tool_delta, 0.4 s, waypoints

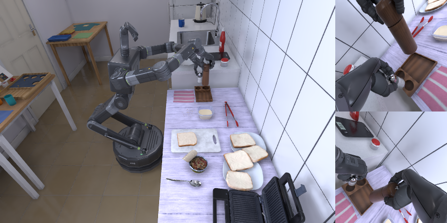R 235 671 1330, 0 100 0, 94 0 34, 38, tips 15 20 124, 21 73 126, 4 74 126, -12 66 122, -27 69 110. L 207 796 1454, 0 100 -1, -93 0 36, 25, tips 15 -27 124, 21 -66 126, 4 -67 125, -12 -60 122, -28 -63 109. Base. Camera 953, -4 62 78, 100 7 0

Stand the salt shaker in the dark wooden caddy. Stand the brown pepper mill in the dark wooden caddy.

R500500499500500501485t504532490i499480495m500488496r500501500l500500500 L512507537500499500485t503470488i500519493m500511496r500500500l500499500 B500500500
